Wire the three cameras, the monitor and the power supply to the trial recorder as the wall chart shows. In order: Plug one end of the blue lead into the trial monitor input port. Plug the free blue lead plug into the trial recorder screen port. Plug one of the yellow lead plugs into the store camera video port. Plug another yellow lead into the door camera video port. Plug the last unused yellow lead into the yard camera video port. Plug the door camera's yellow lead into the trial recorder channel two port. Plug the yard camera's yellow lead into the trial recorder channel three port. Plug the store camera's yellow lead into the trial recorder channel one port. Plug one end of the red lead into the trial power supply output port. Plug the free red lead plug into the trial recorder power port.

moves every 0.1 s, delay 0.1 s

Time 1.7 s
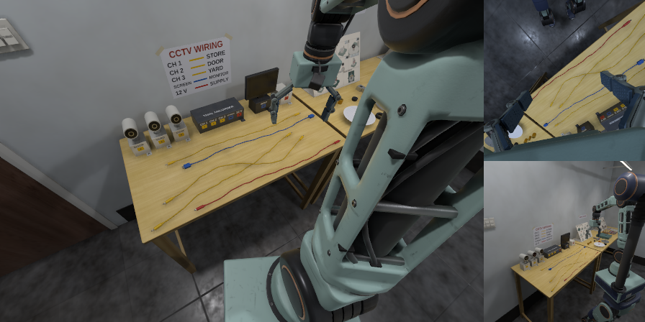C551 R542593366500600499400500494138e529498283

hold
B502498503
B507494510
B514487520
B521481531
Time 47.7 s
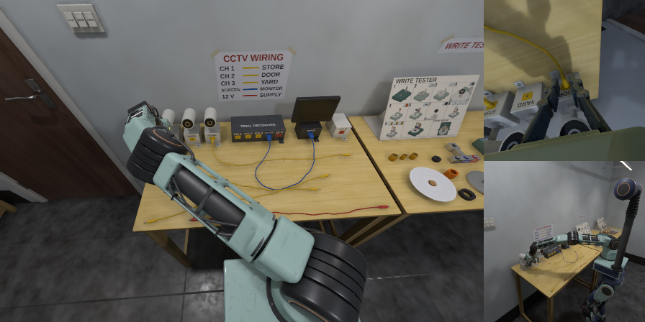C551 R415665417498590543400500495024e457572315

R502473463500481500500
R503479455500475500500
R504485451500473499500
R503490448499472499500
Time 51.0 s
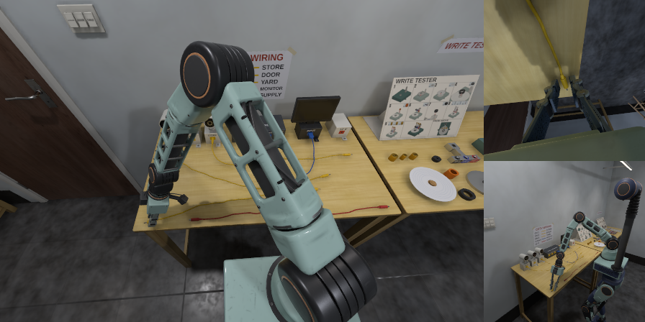C551 R415677326459591488528500404024e489539329

hold
R500502500500500500490
R500502500500500500490
R500502500500500500490
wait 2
R500502500500501500478
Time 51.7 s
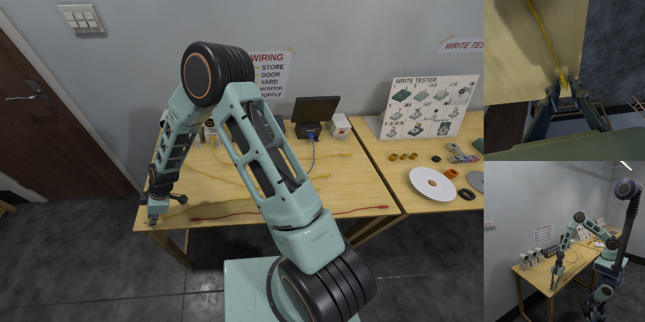C551 R415677326459591488528500404017e489539329

hold
hold
hold
hold
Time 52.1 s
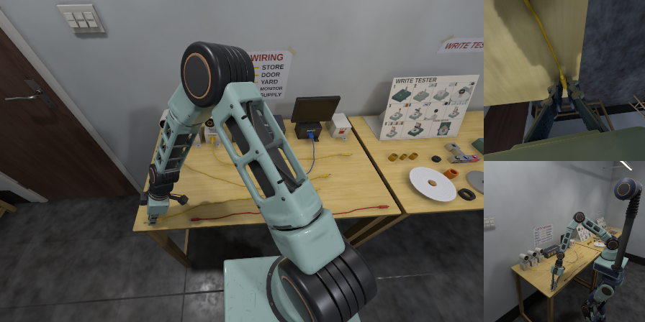C551 R415677326459590488528500404011e489539329

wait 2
R501493501500502500500
R501483502500506500500
R503467506500513500500
R505456512500520499500
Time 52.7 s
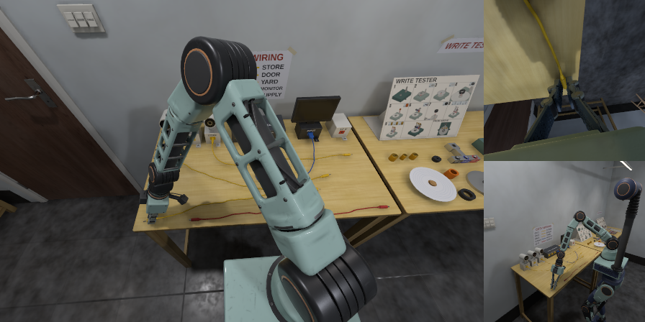C551 R416674326459590490524500403010e490536327

R509453522500524499500
R512457531500526500500
R515465541500528500500
R517476548500528500500
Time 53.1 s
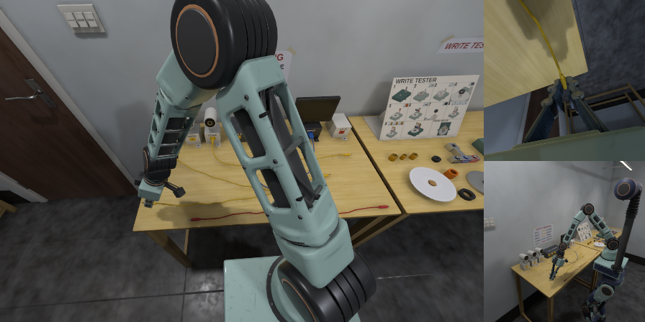C551 R420654336458591505489500401010e495519312

R516486553500528500500
R517494555500528500500
R517501557500528500500
R517507556501528499500
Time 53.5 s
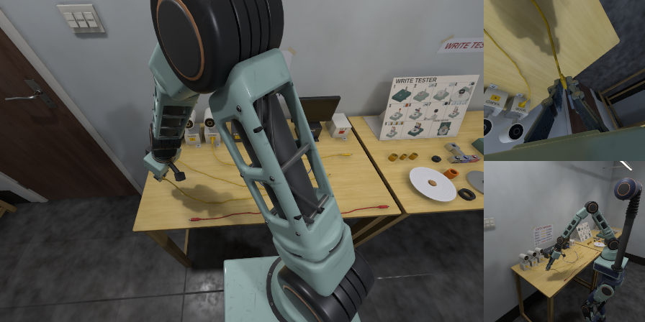C551 R427647358463591521448499415010e493515305

R516512556501528499500
R514515555501528500500e463528500
R514520554501528500500
R512524554501528500500
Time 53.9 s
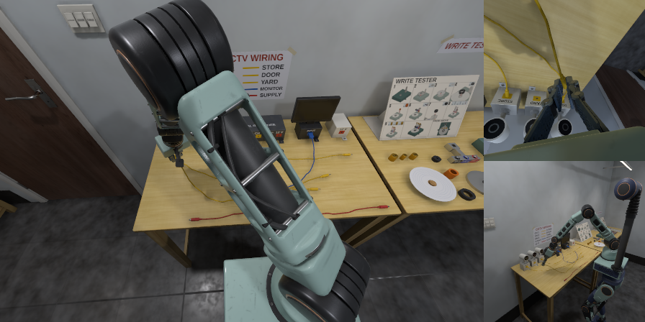C551 R435651382476591534417499444010e480524305

R509527551501527500500
R508528547501525500500
R504525536501519500500
R502522526501513500500
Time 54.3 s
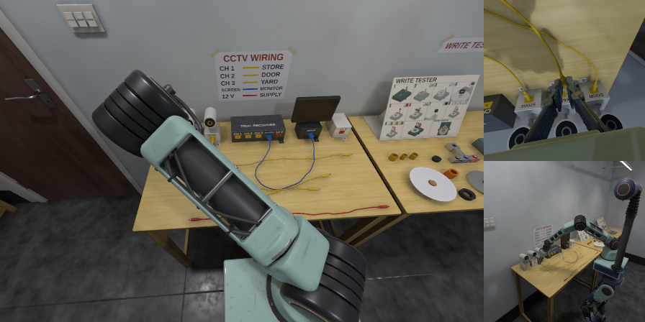C551 R439661405492591541402500481010e464545308

R501515515501506500500
R501508507500502500500
R501503503
hold
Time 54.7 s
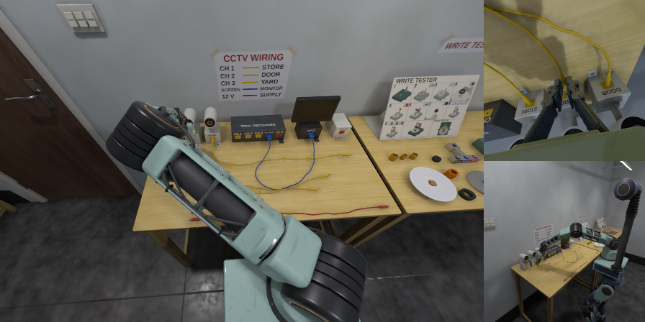C551 R440668413497591542400500494010e460556312

hold
hold
R501500503500501500500
R501499507
R501499508
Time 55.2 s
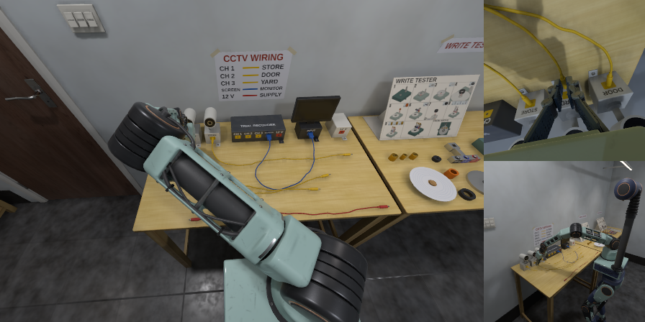C551 R440668413498591542400500494010e460557312

R501500507
R500500506
R500500506
R499500506
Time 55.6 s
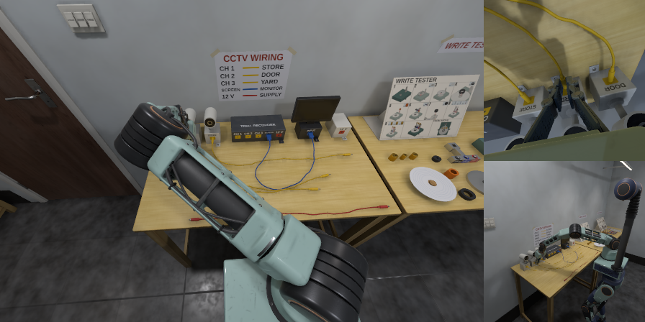C551 R440668417498591542400500495010e461559314

R500500505
R500500504
hold
hold
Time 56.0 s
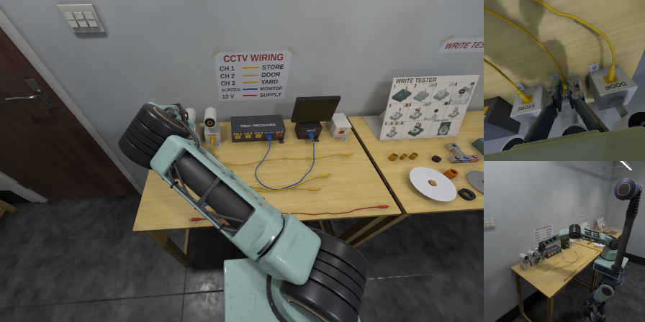C551 R440668418498591542400500495010e461560316

R500500505
R500500508
R500499510
R500499510
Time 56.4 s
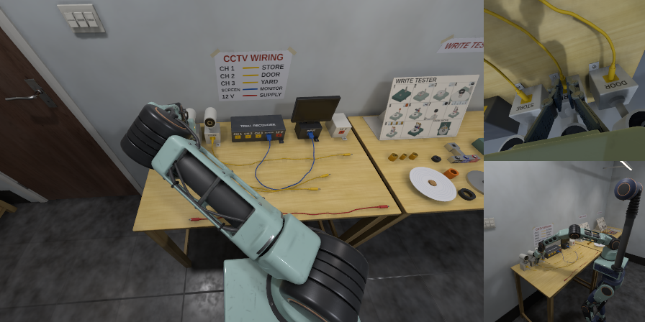C551 R440668419498591541400500495010e461560316

R499499512
R499499513
R500499513
R500498513
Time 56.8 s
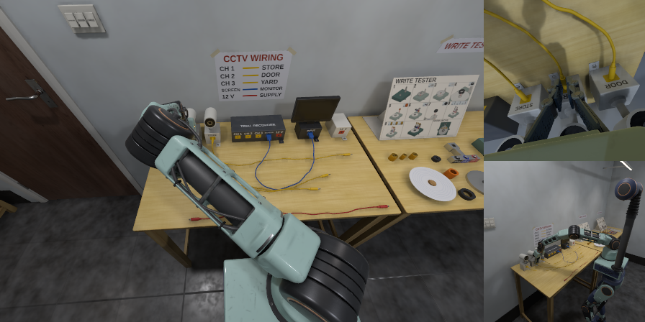C551 R440668420498592540400500495010e462562318

hold
hold
R500498509
R500497505
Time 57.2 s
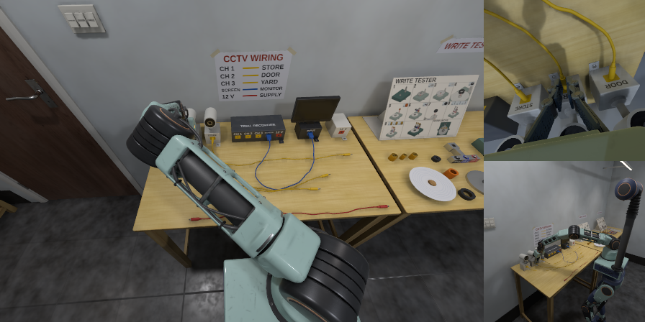C551 R440668420498592539400500495010e462562319

R500497504
hold
hold
R500497507
R500497509
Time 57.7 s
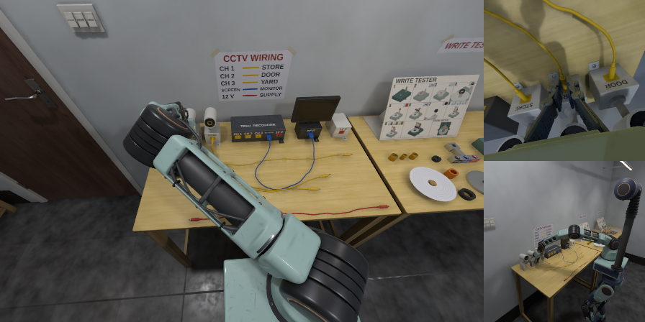C551 R440668420498591541400500495010e462561317

R500497511
R500497512
R500498513
R500498512
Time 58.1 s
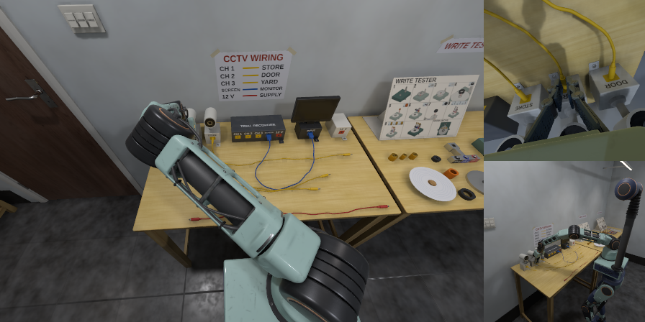C551 R440668421498592540400500495010e462562318

hold
hold
R500499505
R501499501
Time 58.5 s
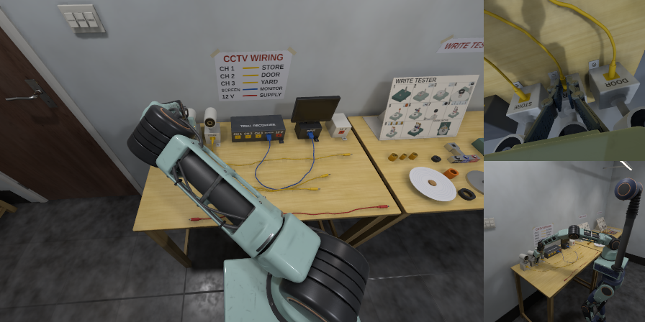C551 R440668421498592540400500495010e462562319

R501500499
R501500499
R501500499
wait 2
R501500499500501500513
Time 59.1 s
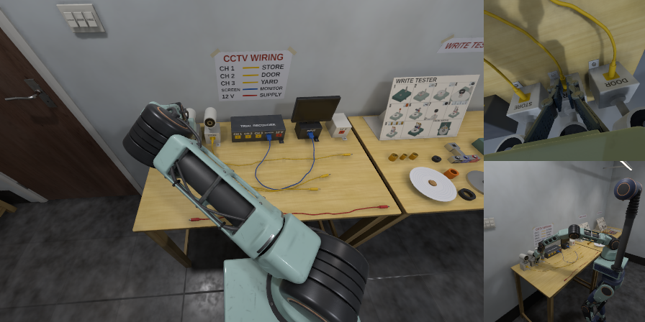C551 R440668420497591542400500494010e462561317

hold
hold
hold
hold
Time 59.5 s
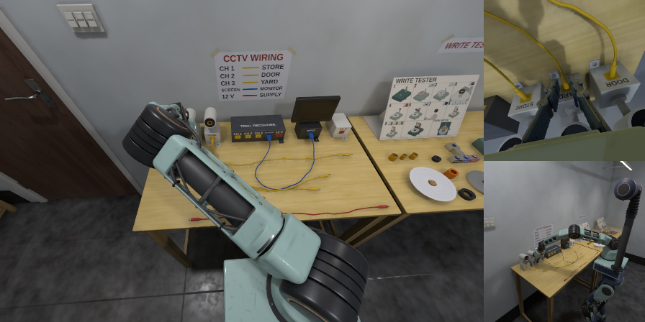C551 R440668420498591542400500495024e461561317

hold
R500494497
R502487493500501500500e496490489
R510477485500504500500e495479481
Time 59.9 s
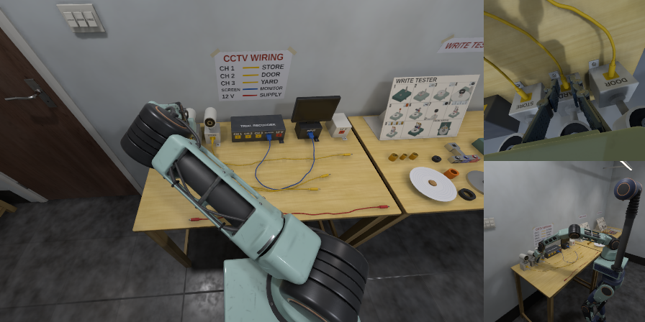C551 R440666419498591542400500495024e461560316

R519472479500508500500e497471476
R533473475500513500500
R545480473500517499500
R552486473499519499500
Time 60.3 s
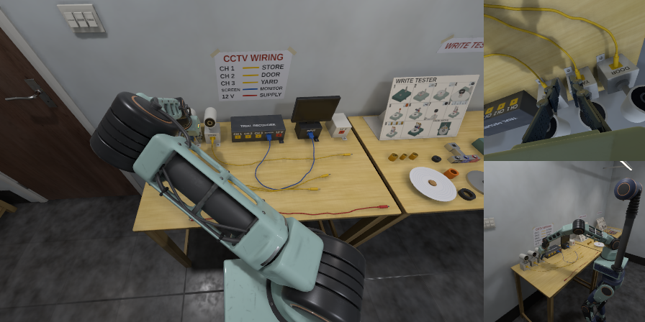C551 R451656410504590543401499510024e460549307

R554490474499519499500
R557493475499519499500
R556496475499519499500
R557497475499520499500
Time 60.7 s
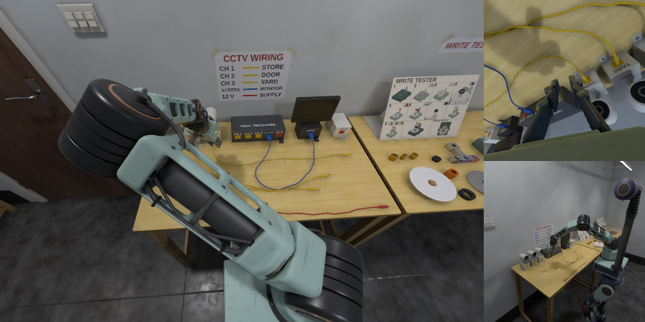C551 R474651398515591540407499537024e461539298

R556498477500519499500e499496492
R558499477500519499500e500497496
R558500477499520499500e502497501
R557502478499519500500e504498505
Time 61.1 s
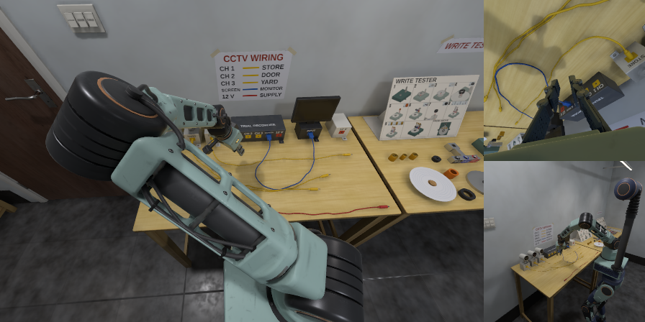C551 R499651387526590534422499562024e462535295

R557503478500519500500e505499508
R558503478500519499500
R557503478499519499500
R557505479499519499500
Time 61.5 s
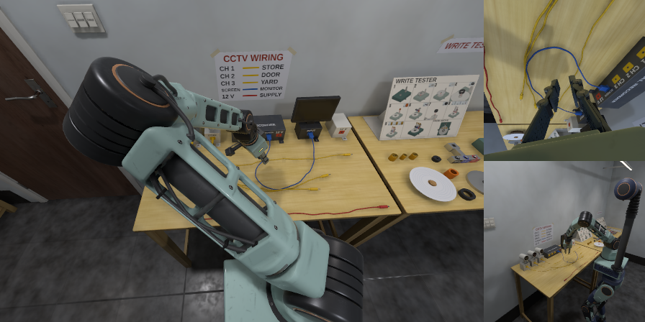C551 R524652377534591525442499582024e466534299

R557507479500518499500
R557508479500518500500
R555509480500518500500
R555513480499518499500e518512533
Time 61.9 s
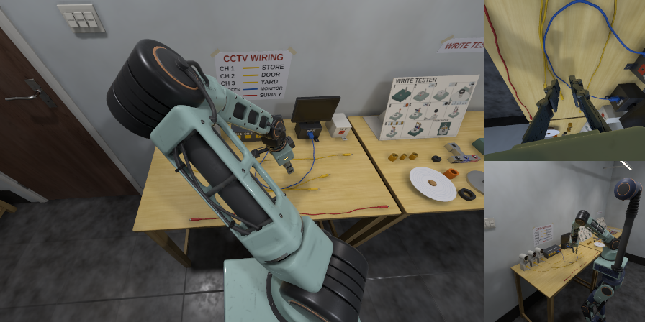C551 R549655368539591514467499595024e472533309

R552515481499518500500e520515535
R544517484500516500500
R535519488500513500500
R520516493500508499500
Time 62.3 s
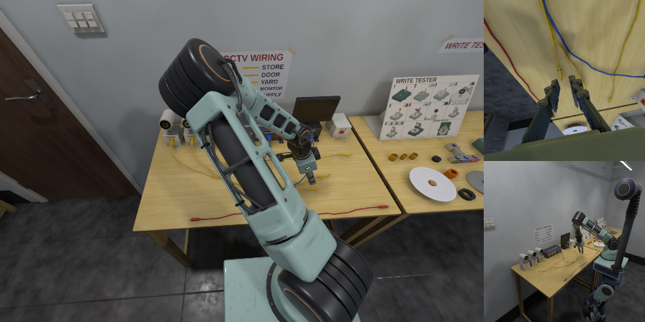C551 R570662360542591503492500600024e482539324

R510511496500505499500
hold
R500501500
hold
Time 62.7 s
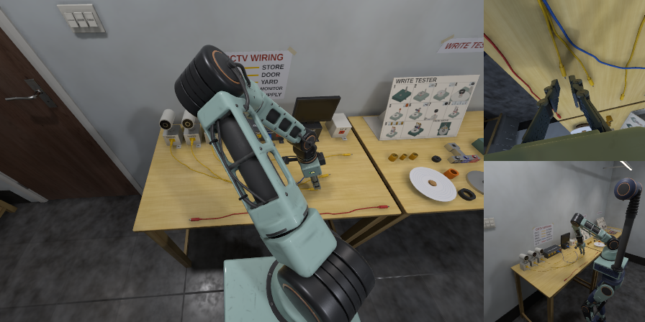C551 R574666358543591500499500600024e486543330

hold
R501507500
R502514500500501500500
R502517501
R501518501500501501500
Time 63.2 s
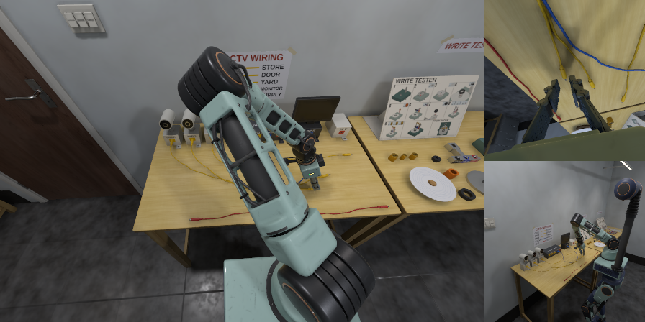C551 R574669358543590500499500600024e487545331

R501515500
R500511500
R499508500
R500505500
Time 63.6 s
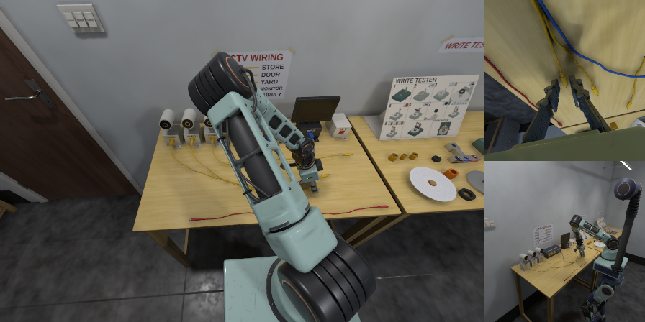C551 R575676358542591499500501600024e490548335

hold
hold
R500502500500500500490
R500502500500500500490
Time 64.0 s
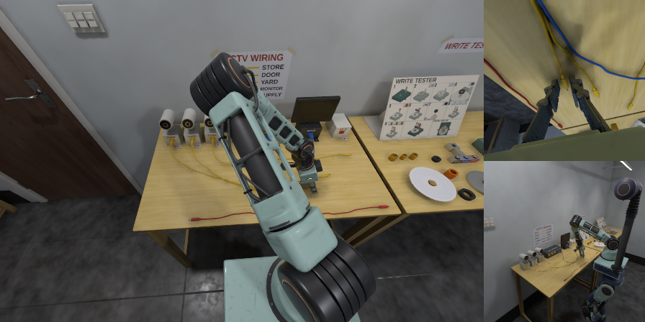C551 R575676358542591499500500600023e490548336

R500502500500500500490
R500502501501500500485
hold
R500501501500500500500
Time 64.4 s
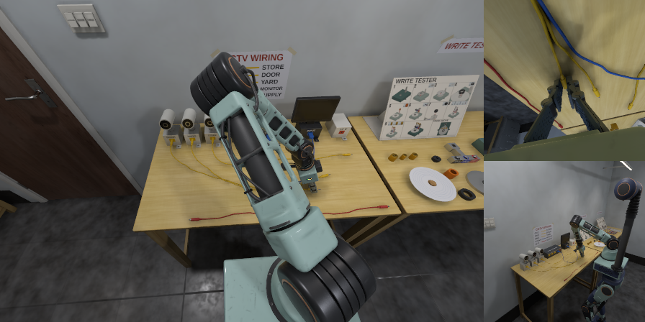C551 R575676358542591500501500600011e491548336

hold
hold
hold
hold
R500493501500497500500
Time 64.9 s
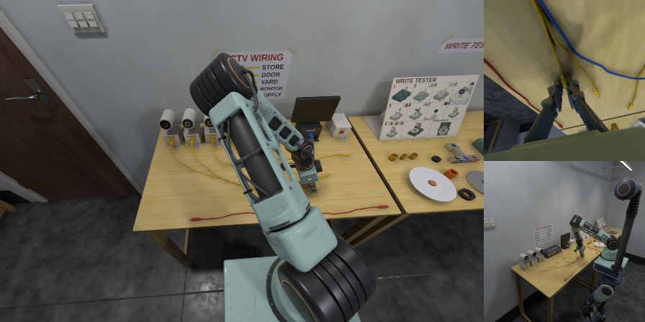C551 R575676358542591499501500600011e490548336

R499483502500494500500
R495466502500488500500
R490452505500482500500
R483447509500479500500
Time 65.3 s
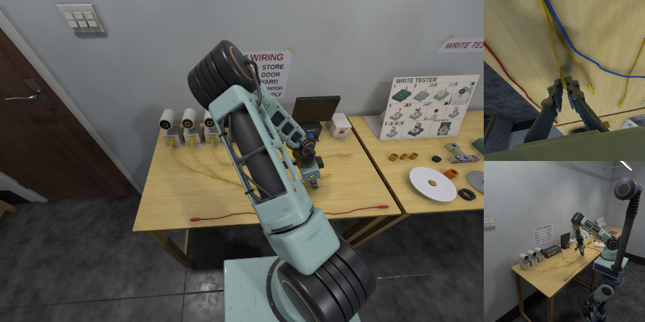C551 R574669359542591504490500599011e491539330

R476449515500476499500
R466457521500474499500e488472456
R457466527499474500500e489480462
R451478533499474500500e494486474
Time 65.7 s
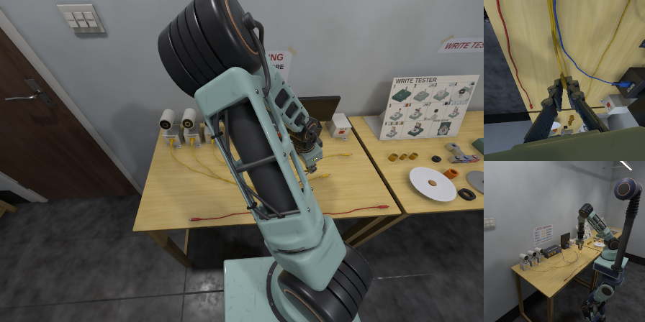C551 R563647365538591519456499590011e489521312

R450490536500474499500e500491486
R450500537501473500500e507494497
R449507538501473501500e513497507
R451515539500474501500e519500518
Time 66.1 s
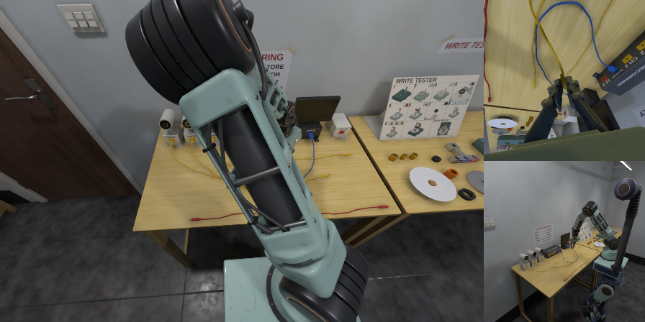C551 R542642380528591532424501566011e488517304

R452520540500473501500e523504526
R458525539501474501500e527508532
R461529539501474501500e532513538
R466533538500475501500
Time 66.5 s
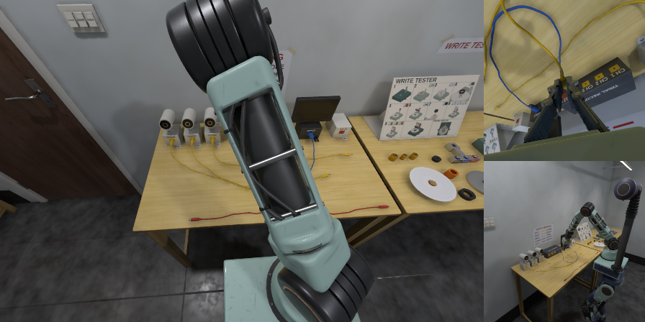C551 R522650398514591540405501531011e495520315

R473533535500477501500
R482529529501483502500
R490523522501489502500
R496515513501494501500
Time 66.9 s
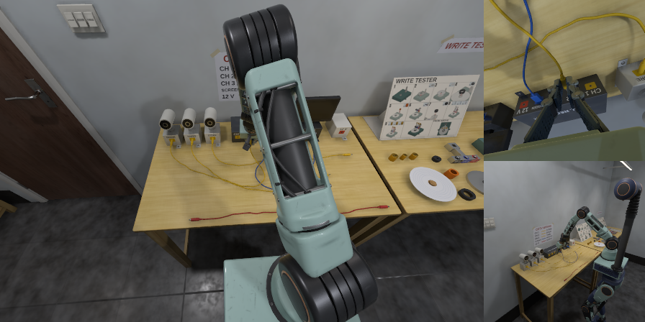C551 R510664413500591542400501499011e507530330

R499508506500497500500
R499504502
hold
hold
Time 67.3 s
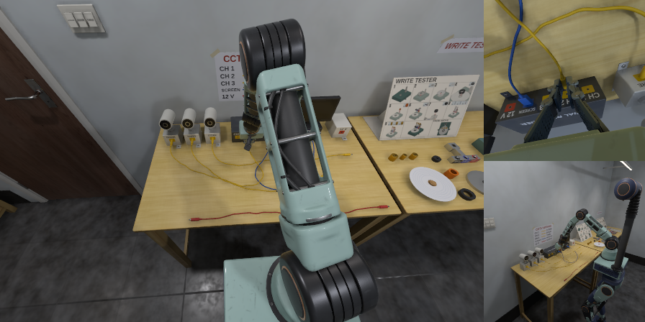C551 R509668417497591542400500493011e510534335

hold
R501500500
hold
R501500500
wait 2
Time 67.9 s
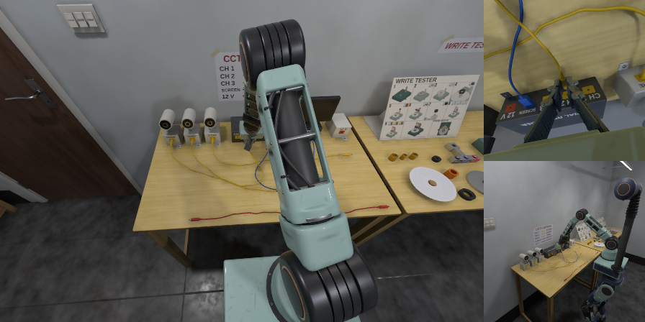C551 R509668417497591542400500493011e510534335

hold
R501500503
R501499507
R500499508
R500499507
